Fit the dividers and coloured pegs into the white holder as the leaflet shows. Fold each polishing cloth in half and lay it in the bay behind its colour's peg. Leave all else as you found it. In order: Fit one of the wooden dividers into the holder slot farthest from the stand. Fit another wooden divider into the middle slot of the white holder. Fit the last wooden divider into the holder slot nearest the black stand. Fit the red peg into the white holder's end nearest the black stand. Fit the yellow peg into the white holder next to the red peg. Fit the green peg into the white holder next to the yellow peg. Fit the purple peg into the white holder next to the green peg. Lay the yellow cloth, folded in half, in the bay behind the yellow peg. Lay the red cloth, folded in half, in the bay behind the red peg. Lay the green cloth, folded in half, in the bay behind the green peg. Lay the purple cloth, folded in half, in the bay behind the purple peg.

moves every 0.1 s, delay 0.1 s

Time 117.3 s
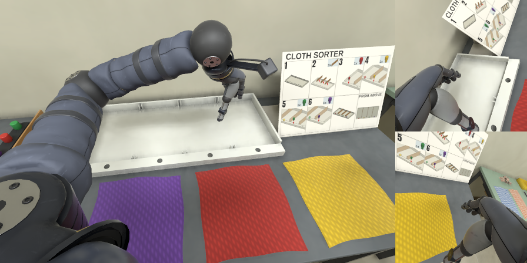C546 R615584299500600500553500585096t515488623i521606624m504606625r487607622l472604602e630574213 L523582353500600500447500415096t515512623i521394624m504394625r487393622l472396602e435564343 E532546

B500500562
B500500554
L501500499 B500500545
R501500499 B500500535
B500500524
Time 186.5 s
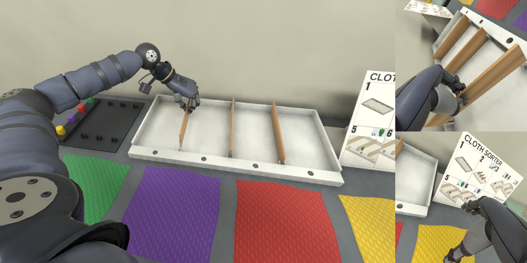C546 R615584298500600500553500585096t515488623i521606624m504606625r487607622l472604602e630574212 L491608381504598518402501518000t515460623i523446626m506446625r490457556l478458551e406567329 E532546

L500502499500502499500
L500502500499502499500
L500501500
L500500500500501500500
hold
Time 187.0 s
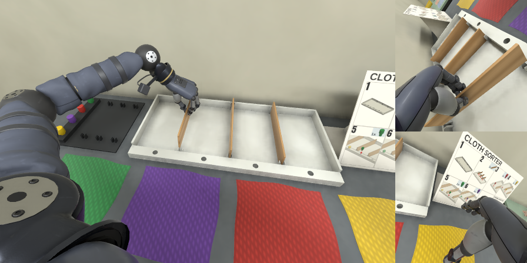C546 R615584298500600500553500585096t515488623i521606624m504606625r487607622l472604602e630574212 L491609381506598517402502521000t515460623i523446626m506446625r490457556l478458551e407568330 E532546

hold
L500501500500499500500
L500502500500498499500
L500504499
L500505499
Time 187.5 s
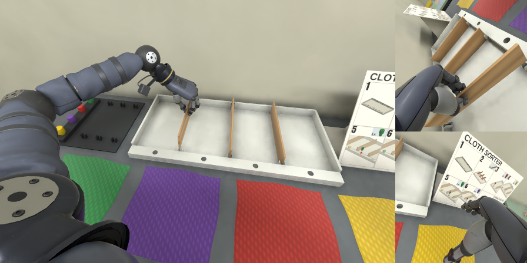C546 R615584298500600500553500585096t515488623i521606624m504606625r487607622l472604602e630574212 L491610381506598517402502521000t515460623i523446626m506446625r490457556l478458551e406568329 E532546

L500505500
L500505500
L500504501
L500502502
L500500504
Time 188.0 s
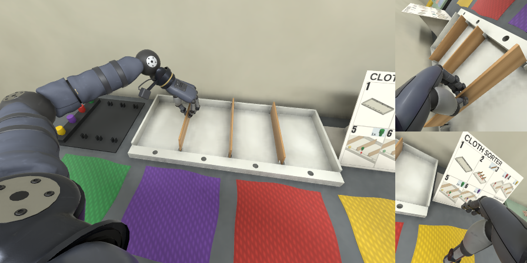C546 R615584298500600500553500585096t515488623i521606624m504606625r487607622l472604602e630574212 L491612381506598517402503520000t515460623i523446626m506446625r490457556l478458551e406568329 E532546

L501500504
L501500504
L500501502
L500502501t503462477i495524487
L500503501
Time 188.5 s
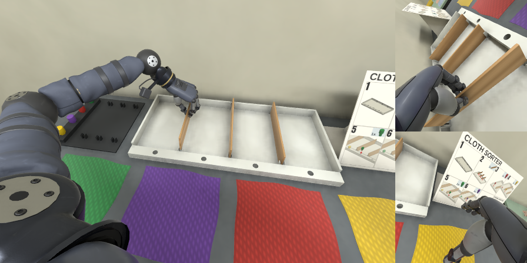C546 R615584298500600500553500585096t515488623i521606624m504606625r487607622l472604602e630574212 L491613382506598517402503520000t515460623i523446626m506446625r490457556l478458551e407569330 E532546

L500504501
L500505501
L500505501
L500506501500500500500
L500506501
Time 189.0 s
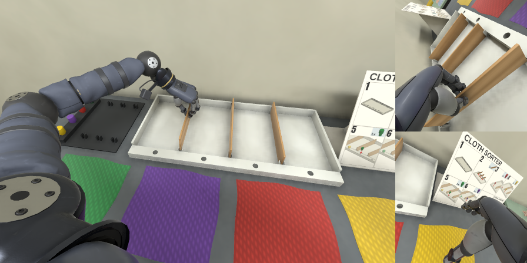C546 R615584299500600500553500585096t515488623i521606624m504606625r487607622l472604602e630574212 L491614383506598517402503520000t515460623i523446625m506446625r490457556l478458551e407569330 E532546

L500505501
L500504501
hold
hold
hold
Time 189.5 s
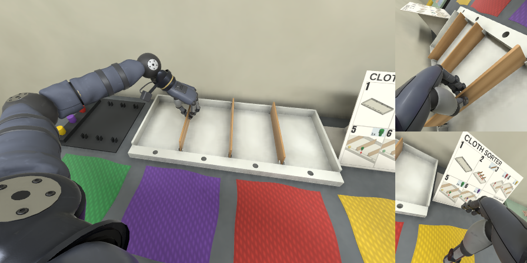C546 R615584299500600500553500585096t515488623i521606624m504606625r487607622l472604602e630574212 L491615382507598517402503520000t515460623i523446625m506446624r490457556l478458551e407570330 E532546

L500502501
L500502500
L500503500
L500504500
L500505500
L500506500
L500506501
L500506501
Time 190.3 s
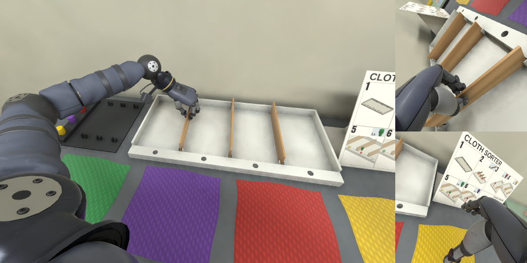C546 R615584299500600500553500585096t515488623i521606624m504606625r487607622l472604602e630574212 L491616382507598518402503520000t515460623i523446625m506446624r490457556l478458551e407570329 E532546

L500507501
L500508501
L500508501
L500508500
L500508500
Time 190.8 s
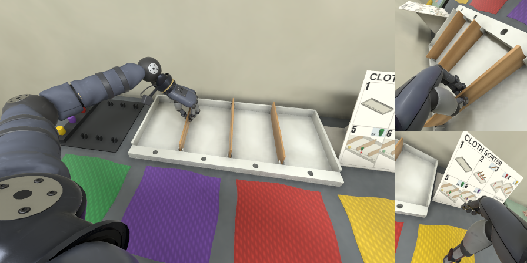C546 R615584299500600500553500585096t515488623i521606624m504606625r487607622l472604602e630574212 L491618382507598518402503520000t515460623i523446625m506446624r490457556l478458551e407570329 E532546

L500508500
L500508500
L500509500
L500509500
L500510500
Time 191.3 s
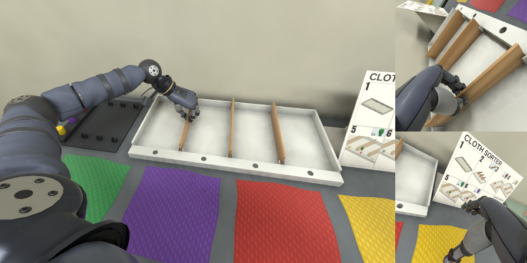C546 R615584299500600500553500585096t515488623i521606624m504606625r487607622l472604602e630574213 L491619383507598518402503520000t515461623i523446625m506447624r490457556l478458551e407571329 E532546

hold
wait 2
L500504500
L500500500t501470485i496518492m499513493
L500499500t500489496i499507498m500505498
Lt500501500i499499500m500499500
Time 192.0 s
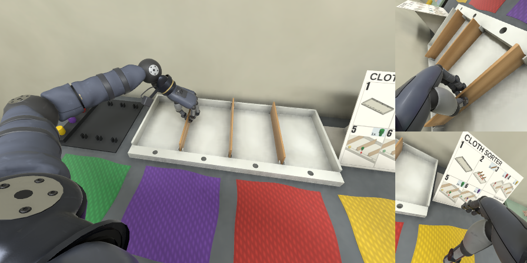C546 R615584298500600500553500585096t515488623i521606624m504606625r487607622l472604602e630574212 L491619382507598517402503520000t515461623i525446626m506446625r490457556l478458551e407571329 E532546

Lt499502500i498498500m500498500
Lt499503499i500497499m500497499
Lt500503499i500496499m500496499
Lt500512500i499487499m500488500r500501502l501502502
Lt500512501i499487500m500488501r500502506l500501503
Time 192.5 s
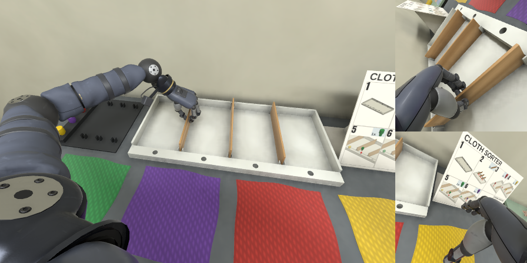C546 R615584298500600500553500585096t515488623i521606624m504606625r487607622l472604602e630574212 L491619382506598517402503520008t515465623i524442625m506442624r490457556l478458551e407571329 E532546

Lm500490501r500501504l500501504
Lr500501503l500501503
Li501499500r500500502l501503504
Ll501502503
Lr500500502l501500504
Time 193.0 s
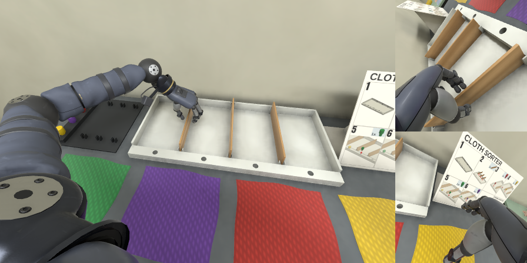C546 R615584298500600500553500585096t515488623i521606624m504606625r487607622l472604602e630574212 L491619382506598517402503520031t515477624i524430625m506430625r490459562l478461557e407571329 E532546

Lr500500502l501500502
Lr500500502
Lr500500502l500500501
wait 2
Lr500501501
hold
L500500501
hold
L500500500
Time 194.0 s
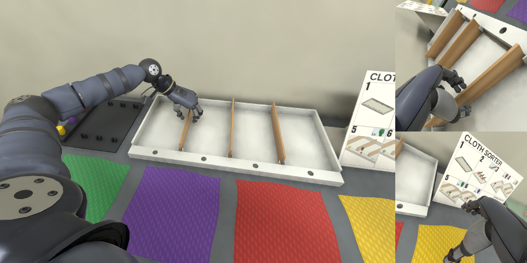C546 R615584298500600500553500585096t515488623i521606624m504606625r487607622l472604602e630574212 L491619382506598517402503520031t515477624i524430625m506430625r490460566l479461560e407571329 E532546

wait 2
L500497500m500499500
L500493500t500502500i500498500m500498500
L500486500
L500482500t500503500i500497500m500497500
L496479500500499500500
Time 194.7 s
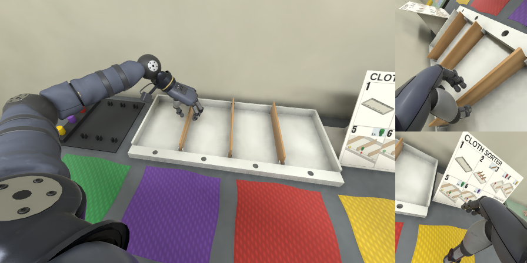C546 R615584298500600500553500585096t515488623i521606624m504606625r487607622l472604602e630574212 L491615382507598517402503520035t515478624i524428625m506428625r490460566l479461560e407570329 E532546

L491479501500497500500t500502500i500498500m500498500
L482483503499494500500
L473488504498492500500m500499500
L463494506498489499500
L457499508498487499500t501501500i500499500m500499500
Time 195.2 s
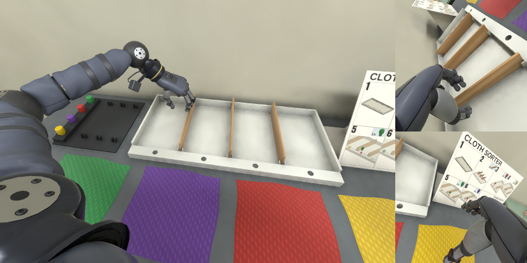C546 R615584298500600500553500585096t515488623i521606624m504606625r487607622l472604602e630574212 L482606384505599516401503510039t514480624i524426625m506426625r490460566l479461560e402566326 E532546

L454500508498487500500
L453501508498486500500
L453501508498486500500t500501500
L453501508497486499500
L454501508497486499500
